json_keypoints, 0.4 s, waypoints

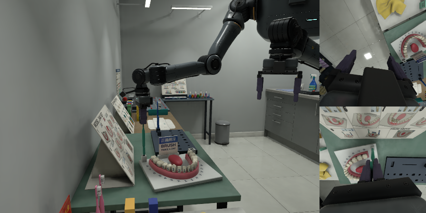R 462 -574 219, 0 0 -100, -66 -75 0, 10. L 462 -33 369, 0 0 -100, 0 -100 0, 94. Base. Camera 1256 -13 467, -85 -50 -18, -51 86 -1
{"right": {"points": [462.2, -574.8, 339.5, 471.7, -563.2, 219.5, 452.1, -585.3, 219.4]}, "left": {"points": [462.0, -33.4, 489.0, 462.0, -90.4, 369.0, 462.0, 23.6, 369.0]}, "base": [0.0, 0.0, 0.000]}

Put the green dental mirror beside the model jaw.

{"right": {"points": [462.1, -574.8, 330.1, 468.4, -566.8, 210.1, 455.2, -581.7, 210.1]}, "left": {"points": [462.2, -33.6, 489.1, 462.2, -90.6, 369.2, 462.2, 23.4, 369.1]}}
